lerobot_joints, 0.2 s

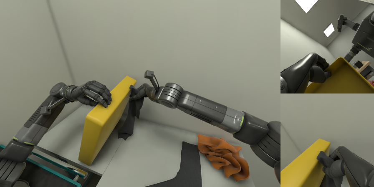R joints 84 20 -77 91 47 -43 102, 570 120 253, 8 81 -59, 100 -4 9, 0, tips 15 36 125, 21 49 125, 3 48 126, -12 47 122, -28 90 109. L joints 47 45 -22 87 155 -84 -71, 405 182 318, -14 -89 -42, 22 39 -90, 0, tips 16 -41 124, 22 -54 124, 4 -52 124, -13 -50 120, -28 -54 109. Torso joints 331. Base. Head 8 30. Camera 91 14 567, 85 12 -52, 14 -99 0
{"right_j1.pos": 83.7, "right_j2.pos": 19.9, "right_j3.pos": -77.3, "right_j4.pos": 91.1, "right_j5.pos": 46.7, "right_j6.pos": -43.4, "right_j7.pos": 102.4, "right_grip.pos": 0, "right_thumb_x.pos": 14.7, "right_thumb_y.pos": 35.6, "right_thumb_z.pos": 124.9, "right_index_x.pos": 21.0, "right_index_y.pos": 48.7, "right_index_z.pos": 125.1, "right_middle_x.pos": 3.3, "right_middle_y.pos": 48.1, "right_middle_z.pos": 126.0, "right_ring_x.pos": -12.3, "right_ring_y.pos": 47.0, "right_ring_z.pos": 121.8, "right_little_x.pos": -27.9, "right_little_y.pos": 90.1, "right_little_z.pos": 108.9, "left_j1.pos": 47.5, "left_j2.pos": 44.8, "left_j3.pos": -22.3, "left_j4.pos": 87.0, "left_j5.pos": 154.7, "left_j6.pos": -84.2, "left_j7.pos": -71.4, "left_grip.pos": 0, "left_thumb_x.pos": 15.8, "left_thumb_y.pos": -41.0, "left_thumb_z.pos": 124.2, "left_index_x.pos": 21.5, "left_index_y.pos": -54.3, "left_index_z.pos": 124.0, "left_middle_x.pos": 4.1, "left_middle_y.pos": -52.2, "left_middle_z.pos": 124.4, "left_ring_x.pos": -13.0, "left_ring_y.pos": -49.8, "left_ring_z.pos": 120.2, "left_little_x.pos": -27.6, "left_little_y.pos": -53.5, "left_little_z.pos": 109.3, "t1.pos": 331.4, "forward.pos": 0.0, "left.pos": 0.0, "turn_left.pos": 0.0, "pan.pos": 8.0, "tilt.pos": 30.1}

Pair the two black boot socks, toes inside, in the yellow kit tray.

{"right_j1.pos": 85.1, "right_j2.pos": 20.4, "right_j3.pos": -78.1, "right_j4.pos": 91.0, "right_j5.pos": 48.8, "right_j6.pos": -43.4, "right_j7.pos": 101.0, "right_grip.pos": 0, "right_thumb_x.pos": 17.1, "right_thumb_y.pos": 58.3, "right_thumb_z.pos": 116.1, "right_index_x.pos": 19.7, "right_index_y.pos": 37.5, "right_index_z.pos": 120.4, "right_middle_x.pos": 4.4, "right_middle_y.pos": 41.2, "right_middle_z.pos": 122.3, "right_ring_x.pos": -12.3, "right_ring_y.pos": 47.2, "right_ring_z.pos": 121.8, "right_little_x.pos": -27.6, "right_little_y.pos": 90.3, "right_little_z.pos": 109.0, "left_j1.pos": 47.4, "left_j2.pos": 44.8, "left_j3.pos": -22.3, "left_j4.pos": 87.0, "left_j5.pos": 154.7, "left_j6.pos": -84.2, "left_j7.pos": -71.4, "left_grip.pos": 0, "left_thumb_x.pos": 13.6, "left_thumb_y.pos": -65.2, "left_thumb_z.pos": 113.0, "left_index_x.pos": 20.3, "left_index_y.pos": -42.2, "left_index_z.pos": 118.8, "left_middle_x.pos": 4.6, "left_middle_y.pos": -46.2, "left_middle_z.pos": 121.4, "left_ring_x.pos": -12.1, "left_ring_y.pos": -47.4, "left_ring_z.pos": 119.2, "left_little_x.pos": -27.5, "left_little_y.pos": -53.5, "left_little_z.pos": 109.3, "t1.pos": 331.6, "forward.pos": 0.0, "left.pos": 0.0, "turn_left.pos": 0.0, "pan.pos": 8.0, "tilt.pos": 30.1}
